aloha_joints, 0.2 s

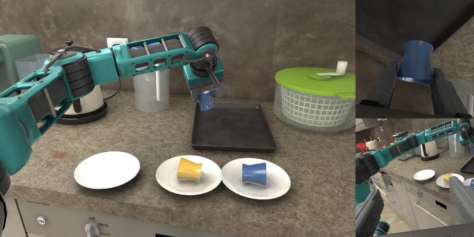R joints 47 21 -10 106 -60 88 -31, 377 -64 1171, -29 96 -7, 96 28 -4, 94. L joints 99 65 -91 71 -123 81 -94, 553 589 1027, 32 52 -79, -95 24 -22, 49. Torso joints 162. Camera 179 -118 1318, 35 84 -42, 92 -39 -1
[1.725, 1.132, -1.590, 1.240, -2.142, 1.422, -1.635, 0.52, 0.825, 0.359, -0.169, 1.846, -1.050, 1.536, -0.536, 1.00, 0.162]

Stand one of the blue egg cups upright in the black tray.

[1.694, 1.037, -1.643, 1.142, -2.244, 1.390, -1.684, 0.46, 0.825, 0.359, -0.169, 1.845, -1.049, 1.536, -0.537, 1.00, 0.163]
